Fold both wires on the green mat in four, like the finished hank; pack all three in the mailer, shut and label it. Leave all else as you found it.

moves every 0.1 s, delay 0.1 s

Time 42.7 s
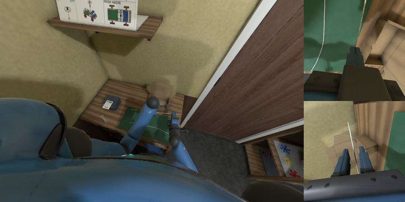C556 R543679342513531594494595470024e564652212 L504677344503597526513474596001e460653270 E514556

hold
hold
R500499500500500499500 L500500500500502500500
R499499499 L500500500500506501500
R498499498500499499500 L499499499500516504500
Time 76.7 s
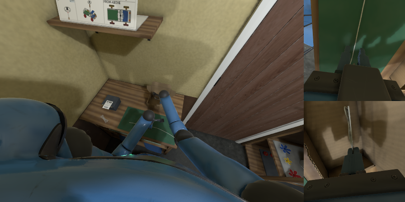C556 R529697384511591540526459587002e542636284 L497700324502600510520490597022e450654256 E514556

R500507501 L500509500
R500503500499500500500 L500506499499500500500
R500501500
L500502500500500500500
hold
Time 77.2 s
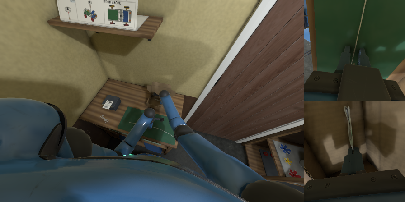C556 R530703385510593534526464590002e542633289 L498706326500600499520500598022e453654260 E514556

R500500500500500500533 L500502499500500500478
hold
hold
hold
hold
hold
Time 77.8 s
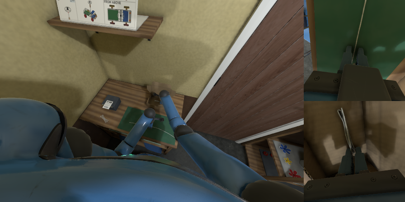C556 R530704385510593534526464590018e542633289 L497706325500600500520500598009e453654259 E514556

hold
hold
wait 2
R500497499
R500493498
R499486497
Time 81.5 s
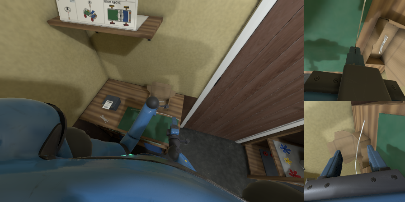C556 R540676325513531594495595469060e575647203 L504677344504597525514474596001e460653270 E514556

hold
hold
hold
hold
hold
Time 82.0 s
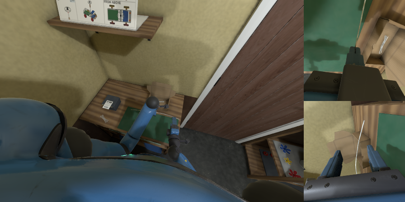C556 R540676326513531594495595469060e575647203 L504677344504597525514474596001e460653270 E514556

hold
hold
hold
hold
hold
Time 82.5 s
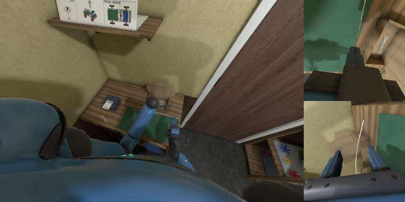C556 R540676326513531594495595469060e575647203 L504677344504597525514474596001e460653270 E514556

hold
hold
hold
hold
hold
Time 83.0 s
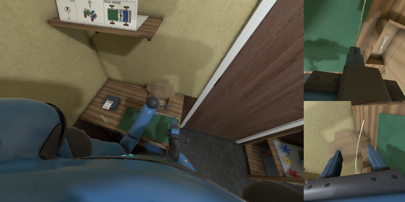C556 R540676326513531594495595469060e575647203 L504677344504597525514474596001e460653270 E514556

hold
hold
hold
hold
hold
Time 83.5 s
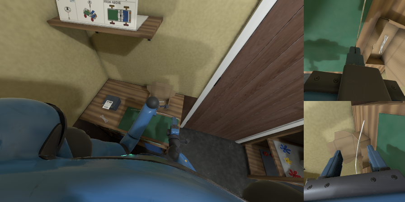C556 R540676326513531594495595469060e575647203 L504677344504597525514474596001e460653270 E514556

hold
hold
hold
hold
hold
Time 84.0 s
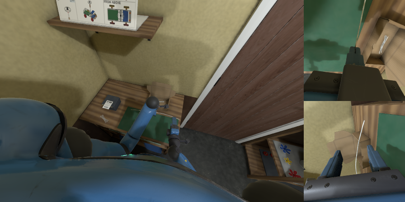C556 R540676326513531594495595469060e575647203 L504677344504597525514474596001e460653270 E514556

hold
R500502503501501502500
R501505507501502505464
R502509513501503509500
R502512517502504512500
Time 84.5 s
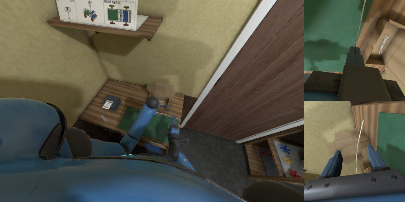C556 R540677327513531594493595470060e573648204 L504677344504597525514474596001e460653270 E514556

R502512520502505513500
R502510521502505513500
R502508518502504511500
R502505513501502509476
R502502506500501505500
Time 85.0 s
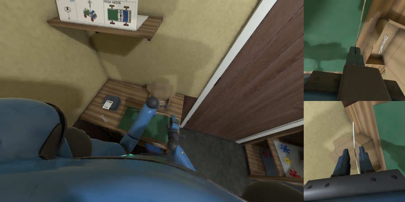C556 R542683337514530594469592475024e566651211 L504677344504597525514474596001e460653269 E514556

hold
R500500500
R500500500500500499500
R500498500499499495500
R500495500498497490500
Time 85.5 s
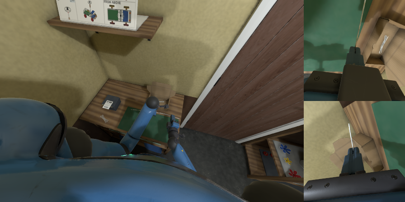C556 R542684339514531594465590476001e565651212 L504677344504597525514474596001e460653270 E514556

R500492501498495484500 L500500500500504501500
R500490501498493481500 L500500500500510502500
R499490500498494484500 L501500500501520505500
R498492498499497490500 L501499500501532508500
R496495496499499495500 L501500499501541511500
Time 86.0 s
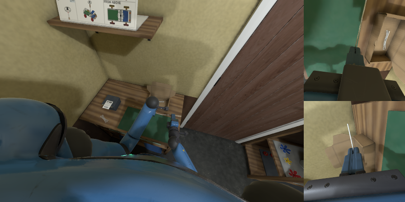C556 R542680340514531594492595470001e565651211 L504677344504597525531475592001e460653270 E514556

R494496496 L501500500502546512500
R493497496 L500500500502548512500
R493497497 L500499500502549512500
R493497498 L500499499502548513500
R493496498 L500500499502548513500
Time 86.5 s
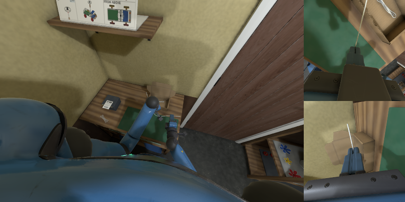C556 R539678337514531594496595469001e567651211 L504677344504597525596489525001e460653270 E514556

R492496498 L500500500501549513500
R492496499 L500500500501548513500
R492496500 L500500500502548512500
R492496500 L499500500502549512500
R492496501 L499500500502549513500
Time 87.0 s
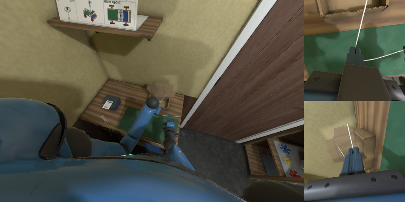C556 R535676337514531594496595469001e568651213 L504677344504597525577513438001e460653270 E514556

R493496502 L500500500502548513500
R494497503 L500500500502548513500
R495497505 L500499500502548512500
R496498505 L500499500502544511500
R497499504 L500500500502537510500
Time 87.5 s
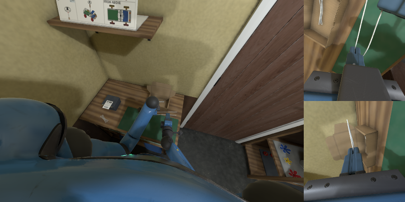C556 R531674338514531594496595469001e567652216 L504677344504597525494525404001e460653270 E514556

R499499503 L500500499501525507500
R500499502500500500513 L499500499500513504500
L499500500500503501500
R501499499 L499500500500497499500
R501499496 L499500500500491498500
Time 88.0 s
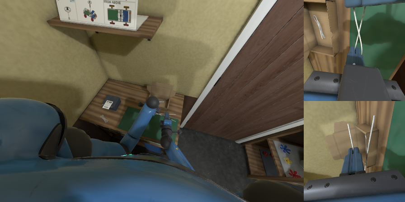C556 R530674339514531594496595469001e566652217 L504677344504597525462525411001e460653270 E514556

R500499492500500500540 L499500500500487497500
R498499489501500500540 L500500499499488497500
R498500486500500500540 L500500500499490497500
R499503487500500500537 L500499500500494498500
R498504489 L500499500
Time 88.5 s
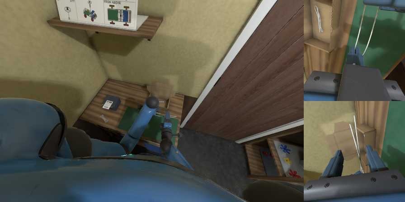C556 R530673335514531594496595469055e569651215 L504677344504597525480525405001e460653270 E514556

R499505492 L500500500500499500500
R499504495
R499503497
hold
hold
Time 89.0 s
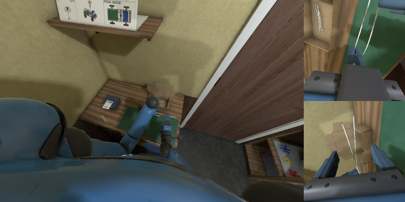C556 R529676331514530594496595470078e572651214 L504677344504597525483526405001e460653270 E514556

hold
R500499500
R501499501
R502500505
R502502511
R502504516499500501500
R502505518
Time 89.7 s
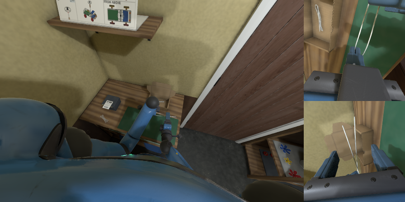C556 R530676334514531594496595470078e570651214 L504677344504597525483526405001e460653270 E514556

R502504514
R502503509
R501501504
R500500501
hold
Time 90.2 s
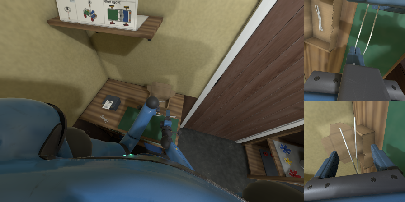C556 R531678340513531594495595469078e566652217 L504677344504597525483526405001e460653270 E514556

R500500500500500500460
R500499500500500500460
R500499500500500500460
hold
R500500499500500500460
R500500500500500500460
R500500500500500500462
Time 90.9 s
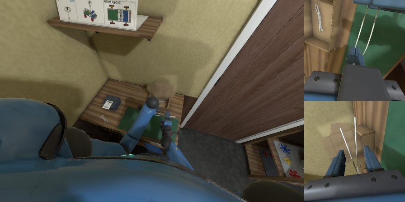C556 R531678340513531594495595469038e566652217 L504677344504597525483526405001e460653270 E514556

hold
hold
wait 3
R500500500500500500511
hold
hold
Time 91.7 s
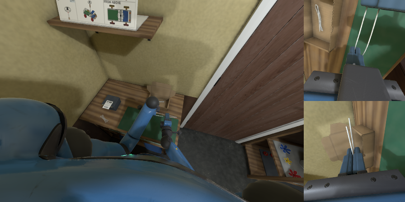C556 R531678340513531594495595469005e566652217 L504677344504597525483526405001e460653270 E514556

hold
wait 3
R499499499
R499499498
R500499497
R500499498
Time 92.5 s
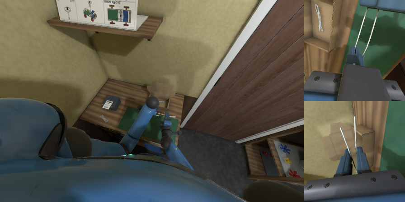C556 R531678339513531594495595469016e566652217 L504677344504597525483526405001e460653269 E514556

hold
hold
R500500500500500500484
hold
hold
hold
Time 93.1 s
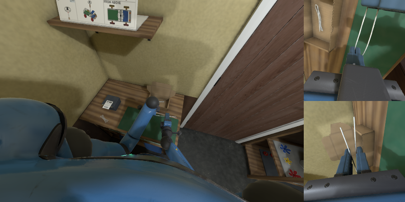C556 R531678339513531594495595469008e566652217 L504677344504597525483526405001e460653269 E514556

hold
hold
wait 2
R500500501501500502500
R500501503501502506500 L501499500
R501501504502505516500 L502498500
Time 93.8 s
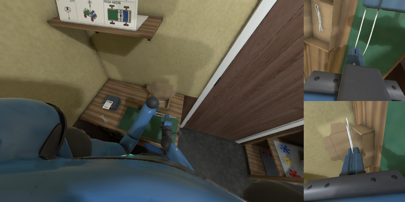C556 R531678339513531594493595470002e566652217 L504677344504597525483526405001e460653270 E514556

R500500504504509526500 L503497500
R499500502505512537500 L505495500
R499499501506514544500 L507495500
R499499500507515547500 L509496500
R498499500507515548500 L510496500
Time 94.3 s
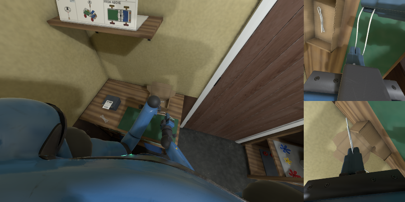C556 R531678340514531594433573486002e565652218 L506675344504597525483526405001e461653271 E514556

R498499500507515547500 L510496499
R499499501507515547500 L510497499
R499499501507515548500 L510498499
R499499500507515548500 L511498499
R500499500507515547500 L511499499
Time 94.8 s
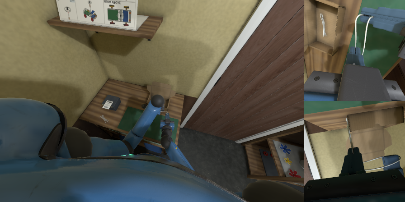C556 R531678341513531594401500514002e565652218 L511673344504597525483526405001e464652273 E514556

R500499500506515547500 L510499499
R500500500506516547500 L508500498
R500500500507516547500 L507502498
R500500500507515547500 L507503498
R500500499506514544500 L506503498
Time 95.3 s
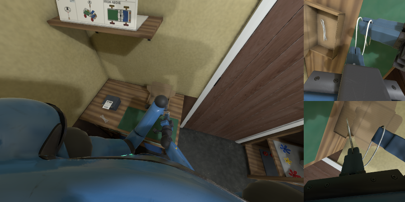C556 R531678341513531594455417534002e565652218 L517673343504597525483526405001e466651275 E514556

R500501499505512536500 L504503498
R500503499504509527500 L503503498
R500504499502505516500
R500505498501502506525
hold
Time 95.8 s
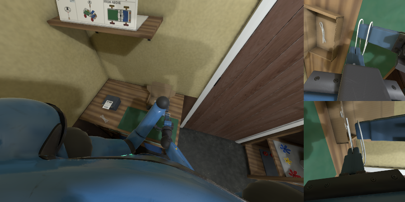C556 R531680340513531594507405530002e566652218 L519675342504597525483526405001e467651274 E514556

hold
hold
hold
R500500500500500501500
L500500500
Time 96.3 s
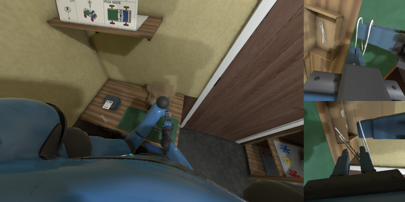C556 R531681340513531594507405530026e566652217 L518675342504597525483526405001e467651274 E514556

hold
R499499500
R499499499
R498498496500500499500
R497497489
R497495484500500499500
R498491482500499498500
